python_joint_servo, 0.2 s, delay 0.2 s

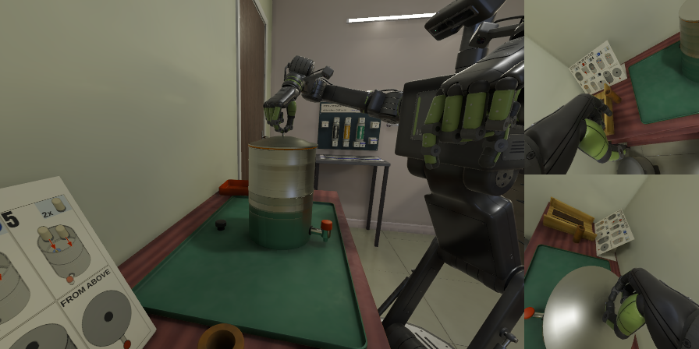R joints 110 48 -97 105 87 -61 32, 516 -136 320, 1 2 -100, 87 50 2, 0, tips 20 37 107, 19 52 109, 7 45 63, -10 43 56, -22 42 51. L joints 96 75 -75 121 80 -77 37, 444 296 316, 0 0 -100, -98 18 0, 40, tips 15 -9 124, 14 -85 126, 6 -43 74, -10 -40 66, -21 -39 60. Torso joints 470. Base. Camera 766 503 359, -28 -93 -23, -96 28 1
right.servo_j([1.928, 0.834, -1.689, 1.837, 1.516, -1.061, 0.551])
right.gripper.move(0.000)
right.move_thumb(0.020, 0.037, 0.107)
right.move_index(0.019, 0.052, 0.109)
right.move_middle(0.007, 0.045, 0.063)
right.move_ring(-0.010, 0.043, 0.056)
right.move_little(-0.022, 0.042, 0.051)
left.servo_j([1.680, 1.316, -1.316, 2.109, 1.402, -1.338, 0.638])
left.gripper.move(0.040)
left.move_thumb(0.015, -0.009, 0.124)
left.move_index(0.014, -0.085, 0.126)
left.move_middle(0.006, -0.043, 0.074)
left.move_ring(-0.010, -0.040, 0.066)
left.move_little(-0.021, -0.039, 0.060)
torso.move(0.470)
base.move(0.000, 0.000, 0.000)

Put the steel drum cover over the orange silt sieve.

right.servo_j([1.926, 0.835, -1.689, 1.837, 1.516, -1.061, 0.550])
right.gripper.move(0.008)
right.move_thumb(0.019, 0.027, 0.108)
right.move_index(0.018, 0.063, 0.109)
right.move_middle(0.007, 0.044, 0.066)
right.move_ring(-0.010, 0.042, 0.058)
right.move_little(-0.022, 0.041, 0.052)
left.servo_j([1.680, 1.315, -1.316, 2.108, 1.402, -1.339, 0.638])
left.move_thumb(0.016, -0.009, 0.124)
left.move_little(-0.021, -0.039, 0.059)
